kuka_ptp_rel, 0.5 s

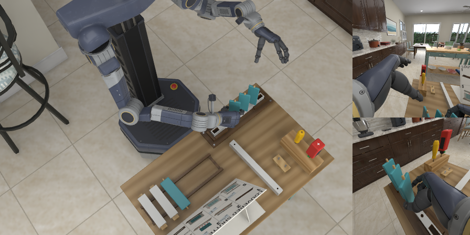R joints 3 39 -46 62 70 -53 2, 498 145 137, -40 57 -72, 82 58 0, 31, tips 15 15 125, 16 79 126, 6 45 62, -10 43 56, -22 42 51. L joints 94 34 -66 120 53 -53 30, 499 323 362, 63 -46 -63, -77 -45 -44, 96, tips 15 12 123, 21 -106 124, 4 -106 125, -13 -107 122, -28 -104 102. Torso joints 611. Base. Camera 1029 -437 1779, -37 20 -91, 62 78 -8

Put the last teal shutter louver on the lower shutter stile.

R: GRIP(39.5)
R: SET_thumb({thumb_x 0.3, thumb_y -4.6, thumb_z 0.1})
R: SET_index({index_x -1.2, index_y 5.1, index_z 0.1})
R: SET_middle({middle_x 0.0, middle_y 0.6, middle_z 8.0})
R: SET_ring({ring_x 0.2, ring_y -1.5, ring_z 4.6})
R: SET_little({little_x 0.8, little_y -2.3, little_z 6.8})
